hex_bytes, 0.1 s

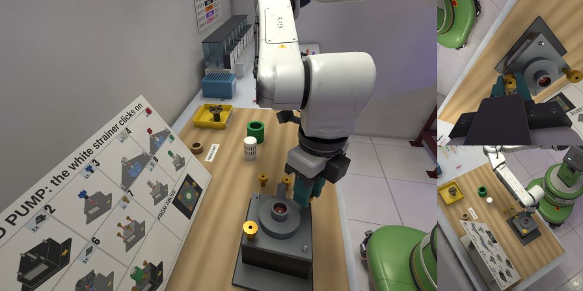R 138 355 268, 0 100 0, -82 0 -57, 26. Base. Camera 494, -6 63 77, 100 10 0

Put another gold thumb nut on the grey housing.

80080080080080080093A800800800
